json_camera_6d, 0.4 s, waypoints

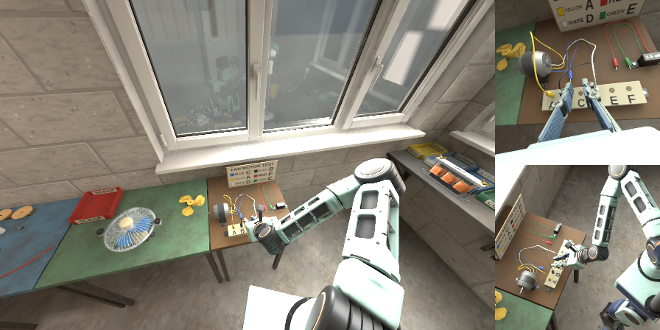R 11 268 801, -23 10 97, 94 -24 25, 23. Base. Camera 1582, 0 -73 -68
{"arm": {"position": [0.011, 0.268, 0.801], "rotation": [-0.253, -0.967, 0.041, 0.939, -0.235, 0.251], "gripper": 0.023}, "base": [0.000, 0.000, 0.000]}

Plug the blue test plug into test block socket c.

{"arm": {"position": [-0.005, 0.255, 0.821], "rotation": [-0.286, -0.843, 0.456, 0.952, -0.196, 0.233], "gripper": 0.023}, "base": [0.000, 0.000, 0.000]}
